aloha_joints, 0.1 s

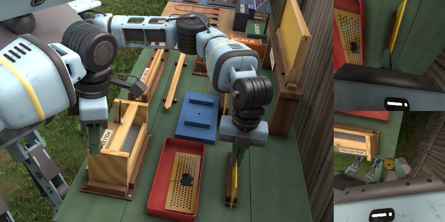R joints 139 26 -80 103 -69 104 -146, 440 -85 218, 0 0 -100, 73 -68 0, 28. L joints 130 29 -102 68 -79 86 -27, 635 220 66, 0 -1 -100, 90 43 0, 2. Torso joints 359. Base. Camera 855 -493 698, -43 70 -57, 82 57 8
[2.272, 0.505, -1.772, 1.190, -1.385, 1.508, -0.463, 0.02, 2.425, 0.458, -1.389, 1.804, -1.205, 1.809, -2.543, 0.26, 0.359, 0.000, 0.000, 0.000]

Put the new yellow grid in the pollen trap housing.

[2.301, 0.502, -1.774, 1.185, -1.366, 1.530, -0.466, 0.00, 2.427, 0.459, -1.389, 1.805, -1.204, 1.809, -2.543, 0.00, 0.359, 0.000, 0.000, 0.000]
